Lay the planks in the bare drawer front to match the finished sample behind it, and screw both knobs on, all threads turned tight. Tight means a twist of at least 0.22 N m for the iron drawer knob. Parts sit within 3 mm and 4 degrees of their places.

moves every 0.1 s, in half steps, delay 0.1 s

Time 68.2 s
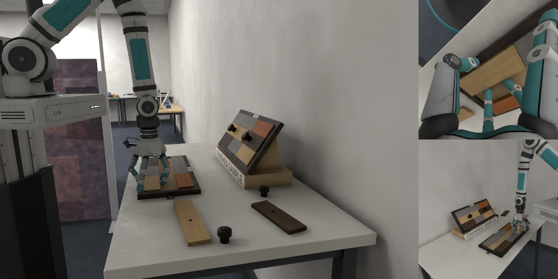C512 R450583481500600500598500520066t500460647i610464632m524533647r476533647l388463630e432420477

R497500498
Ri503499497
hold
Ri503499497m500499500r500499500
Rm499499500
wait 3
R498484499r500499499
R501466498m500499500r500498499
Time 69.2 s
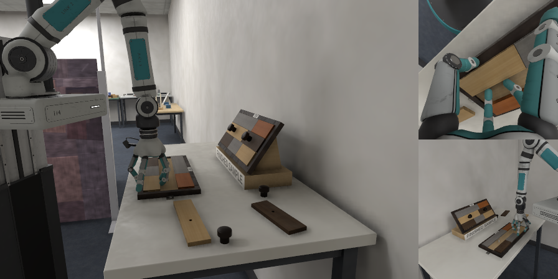C512 R450583481500600500598500520066t500459647i611464631m524533647r476533647l387463629e432420477

R502442497r500499500
R507428490m501500500r499501500
R521436466500498500500
R536456440t500499500m501501500r499502500
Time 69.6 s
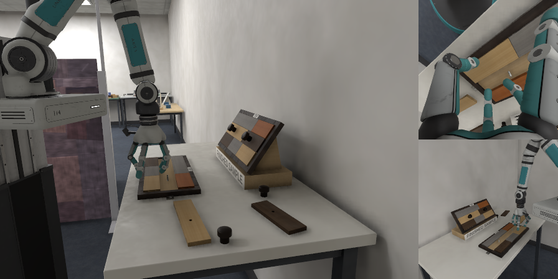C512 R451570480500600500598500520065t500459647i611464631m524533647r476532646l387463629e422412473

R551478421500498500500
R556494413500496500500t500498500m501501500
R556500410m500501500
R555498411498498499500m500501500r499501500
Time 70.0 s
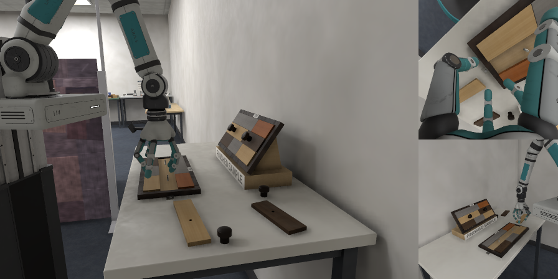C512 R462566463500600501597500522068t500458647i611464631m525534647r475534646l387463629e421410463

R555498411498498499500t500499500m501501500
R555500411498496499500m501501500r499501500
R556500410t500499500m501502500r499501500
R555498411498496499500t500499500
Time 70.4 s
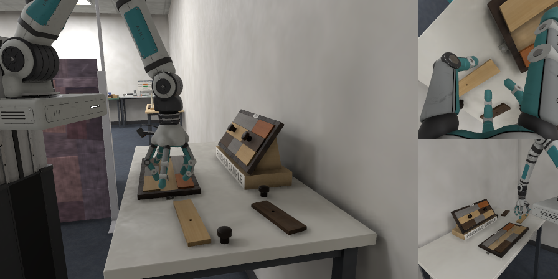C512 R475567444500600501597500524070t500457647i611464631m525535647r474535646l387463629e426414453

R551498416t500499500r499501500
R546498425498498499500t500499500
R533498443
R521498461
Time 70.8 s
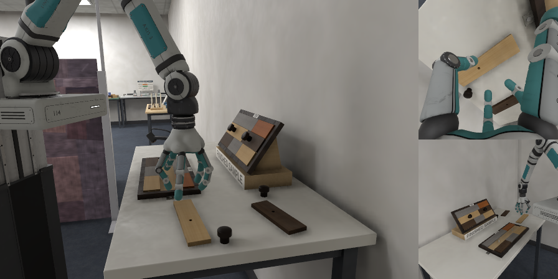C512 R486566427500600500596500526073t500456647i611464631m526536647r474536646l387463629e430419444

R511498481
hold
hold
R497500501500498500500
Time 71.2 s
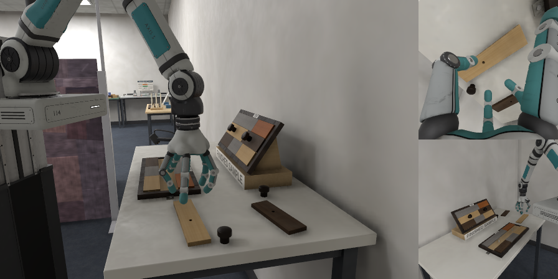C512 R488566423500600500596500526073t500456647i611464631m526536647r474536646l387463629e431421442

hold
R498498499500500500500
R498500499
R497516501
R496536499
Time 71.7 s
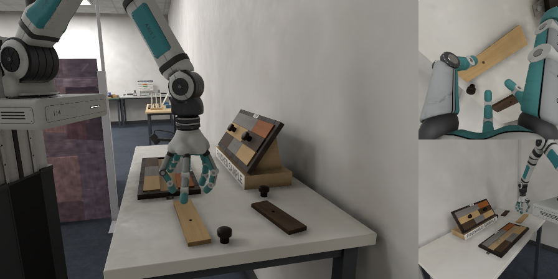C512 R488567423500600500596500527073t500456647i611464631m526536647r474536646l387463629e431421442

R497554498
R499566497
R498564499
R496556499
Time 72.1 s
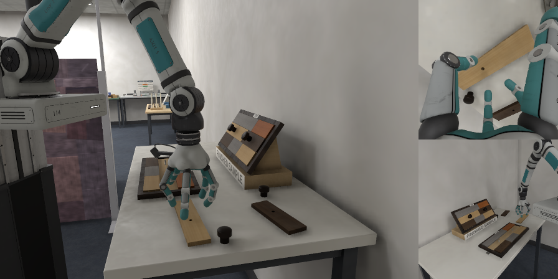C512 R488578423500600500596500527073t500456647i611464631m526536647r474536646l387463629e437428440

R496540499
R498528499
R498512499
hold
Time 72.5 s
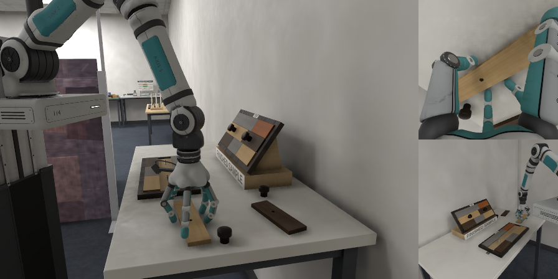C512 R488587423500600500596500527073t500456647i611464631m526536647r474536646l387463629e442435438

Rt500504500m498497500r502498500
Rt500506500m497496500r503497500
hold
Rt500506500m497496500r503497500
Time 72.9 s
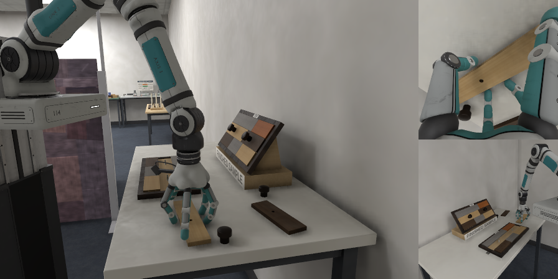C512 R487588423500600500596500527069t500458647i611464631m525535646r475534646l387463629e442435438

Rt500506499m498496500r503497500
Rm498496500r502496500
Rt500506500m497496500r502496500
Rt500501500i501500499m499500500r500499500
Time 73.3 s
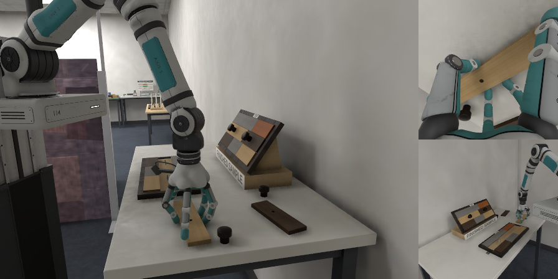C512 R488588423500600500596500527060t500463647i611464631m523531646r478531646l387463629e442435438

Rt500502499i499500500m499499499r501499499l503501503
Ri499500501r501499499l505502504
Ri499500501l505502505
Rl504501504
hold
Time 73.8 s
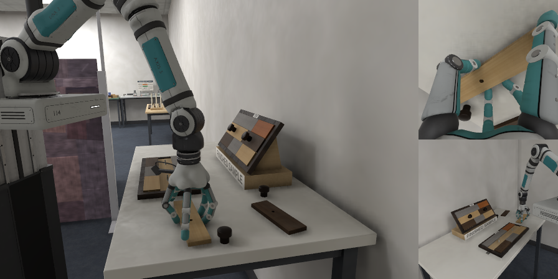C512 R487588423500600500596500527060t500464646i609464633m523531646r478531646l391465633e442435438

Rl501500500
Rl499500499
R498490499
R498470499l501501501
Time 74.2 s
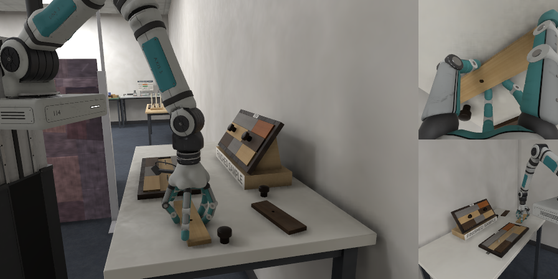C512 R487588423500600500596500527060t500464646i609464633m523531646r478531646l393465634e442435438

R496446507500494500500
R489428524500482500500
R484438545500466500500
R479466563500452500500
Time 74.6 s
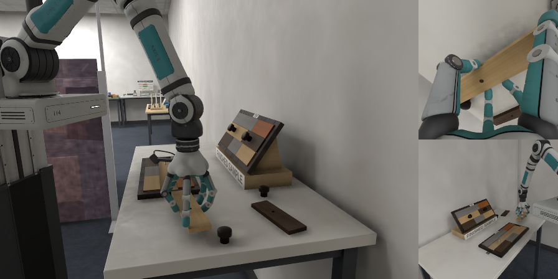C512 R487578425500600500595500533060t500463646i609464633m522531646r478531646l394466635e437427441

R475490573500442500500
R475498577500440500500
R474498579502440501500
R472498578502440501500
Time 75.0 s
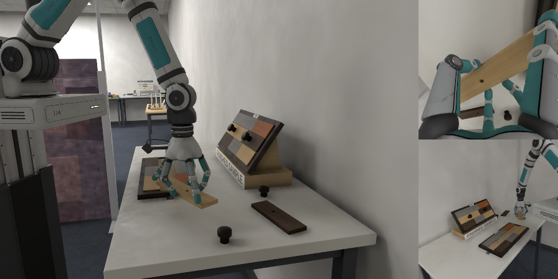C512 R482574440500600499574500567060t500463646i609464633m522531646r478531646l394466635e434421450

R473498576500440500500
R473498576500440500500
R475498577502440501500
R473498576502440501500
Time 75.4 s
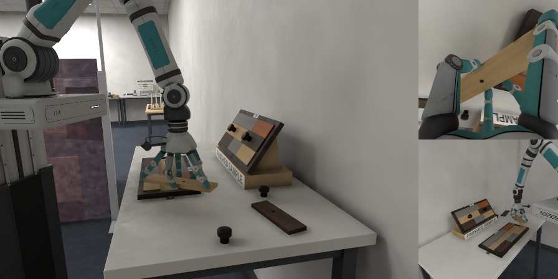C512 R477574457500600499537501593060t500463646i609464633m522531646r478531646l394466635e432419459

R474498574500440500500
R473498576500440500500
R475498577503440499500
R473498576503440499500
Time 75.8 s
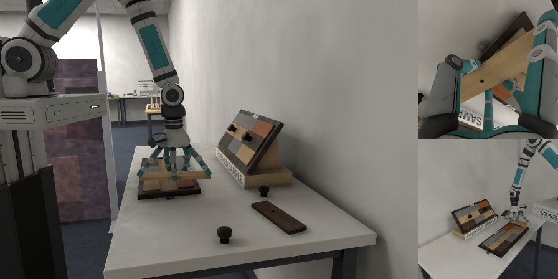C512 R472574474500600499493501600060t500463646i609464633m522531646r478531646l394466635e431418469

R473498576502440501500
R473498576502440501500m500498500r500498500
R473498576500440500500
R473498576500440500500
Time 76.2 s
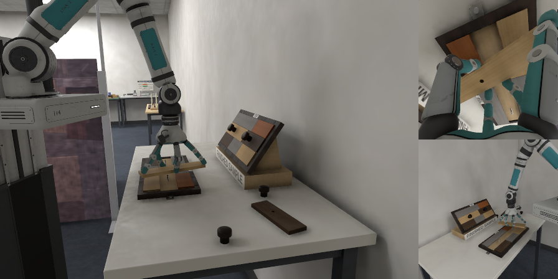C512 R467574491500600500449500586060t500463646i609464633m522531646r478531646l394466635e428417479

R475498577502440501500
R473498576502442501500
R474498574503442499500
R474496574503440499500
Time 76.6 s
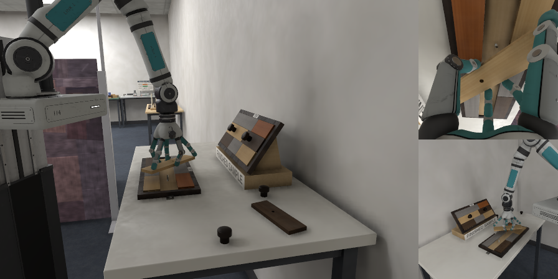C512 R461574508500600499417500556060t500463646i609464633m523531646r478531646l394466635e425418489

R475496577502440501500
R475498577500440500500
R473498573500442500500
R475498570502444501500
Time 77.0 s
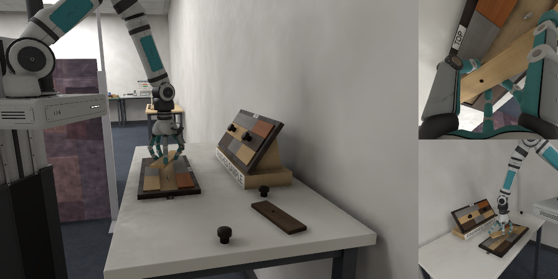C512 R456574525500600499401500513060t500463646i609464633m523531646r478531646l394466635e421419498

R480506554502456501500
R487520530503476499500
R494522513503490499500
R497512501
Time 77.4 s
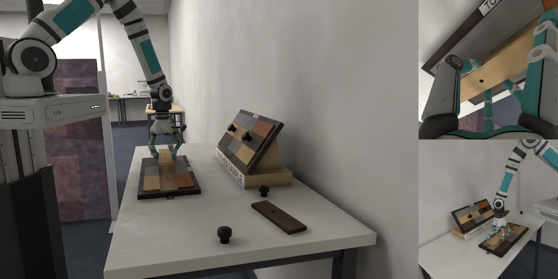C512 R452576536500600500402500482060t500463646i609464633m523531646r478531646l394466635e419422505

hold
hold
hold
R498500499
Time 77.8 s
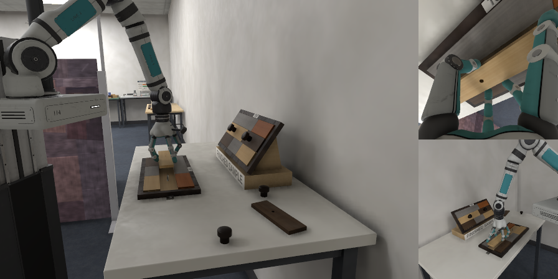C512 R452578537500600500402500480060t500463646i609464633m523531646r478531646l394466635e419423506

R499502497500502500500
R499506497
R498508499
R498510499
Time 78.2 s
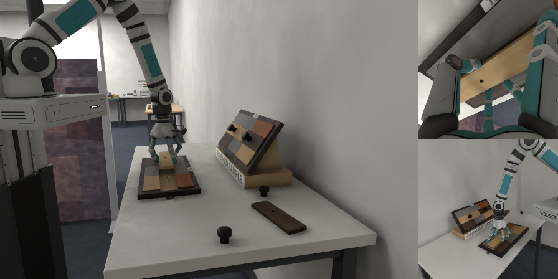C512 R452579537500600500402500481060t500463646i609464633m523531646r478531646l394466635e420424506

R498508499
R498508499
R498506499
hold
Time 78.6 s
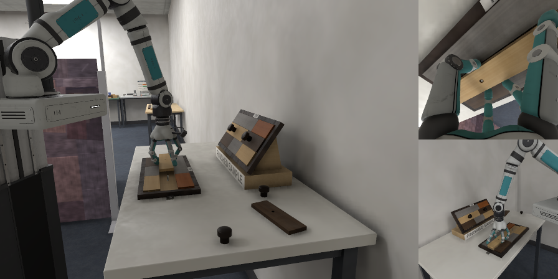C512 R452581537500600500402500481060t500463646i609464633m523531646r478531646l394466635e421426507

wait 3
Rm500499500
Rt500501500r500499500
Rt500499500m500501500r500501500
Rr499501500
Rt500499500m501501500r499501500
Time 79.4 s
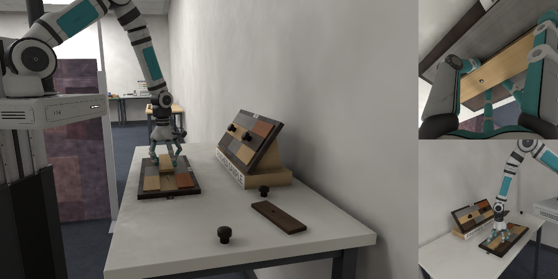C512 R452582537500600500402500481061t500462647i609464633m523532646r478532647l394466635e421426507

Rt500497500i501500499m501501500r499501500l498499498
R497500498i502499498l496498496
Ri503499497l495498495
Rl495498496
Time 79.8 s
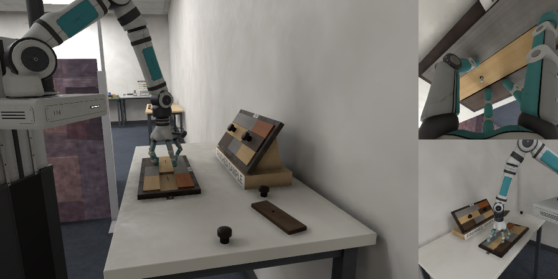C512 R452582537500600500402500481064t500460647i609464633m523532646r477533647l392465633e421426508

Ri504499496
hold
R499494497
R499476497
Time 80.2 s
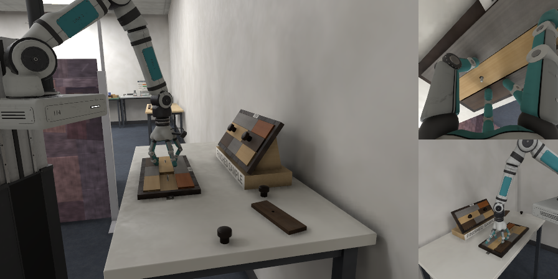C512 R452582537500600500402500481065t500460647i610464632m523532646r477533647l387463629e421426508

R503460492500504500500t500499500m501501500r499501500
R521460466500522500500
R541470439500542500500t500499500i503499498m501501500
R555484421500556500500t500499500r499501500
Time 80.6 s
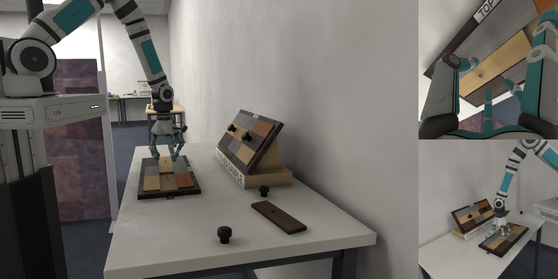C512 R455575532500600500400500492066t500459647i610464632m524533646r476533647l388463630e420422503

R560494415500560500500t500499500i503499497m501501500r499501500
R560498415498560499500t500499500l500500499
R560498415498560499500t500498500m501501500r499501500
R561498416498560499500t500499500m501501500l499500499
